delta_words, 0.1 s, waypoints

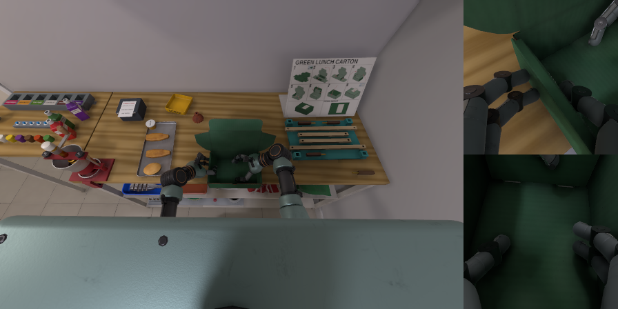R 24 739 310, -72 70 0, -9 -9 99, 70, tips 0 -43 145, 12 43 147, -12 44 146. L -104 715 332, 42 71 57, 80 1 -60, 26, tips 0 30 144, 12 -20 146, -12 -8 145. Base. Head 1 62. Camera 760, 0 88 47, 100 0 0

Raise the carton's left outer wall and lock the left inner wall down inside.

R right 1 down 13 near 3 tipright 1 open 1t500500501i500500500m500499500 L right 5 near 2 cw 1 tipright 1 open 7t500496500i500494501m500481502 B501500500 E497499
